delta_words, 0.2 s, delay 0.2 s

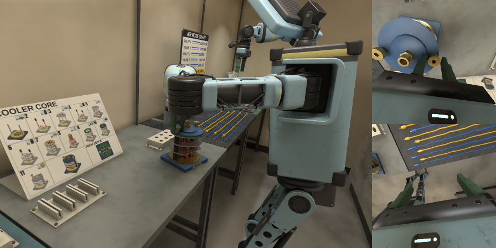R 329 88 1330, 0 100 0, 46 0 89, 110. L -7 315 868, 0 100 0, -74 0 -68, 35. Base. Camera 493, 3 32 95, 100 -9 0

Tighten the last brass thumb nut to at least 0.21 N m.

R right 0 L up 1 ccw 51 B500500500
